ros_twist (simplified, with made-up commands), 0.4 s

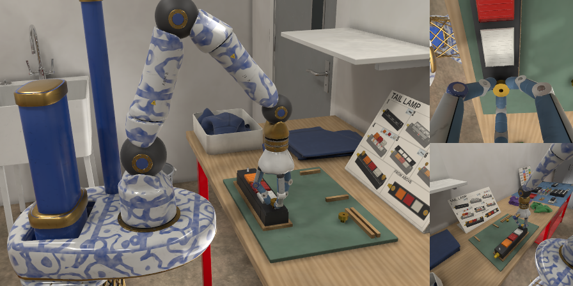R 387 40 83, 0 -1 -100, 94 -35 0, 18, tips 0 -17 145, 15 7 145, -15 8 145. Base. Camera 243 -1056 676, -1 93 -36, 100 0 -3

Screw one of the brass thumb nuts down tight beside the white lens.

twist: {linear: {x: -0.001, y: 0.000, z: -0.001}, angular: {x: 0.00, y: 0.00, z: -2.09}}
gripper: {position: 0.004}
thumb: {thumb_x: 0.000, thumb_y: 0.000, thumb_z: 0.000}
index: {index_x: 0.000, index_y: 0.000, index_z: 0.000}
middle: {middle_x: 0.000, middle_y: 0.000, middle_z: 0.000}
cmd_vel: {linear: {x: 0.000, y: 0.000}, angular: {z: 0.000}}
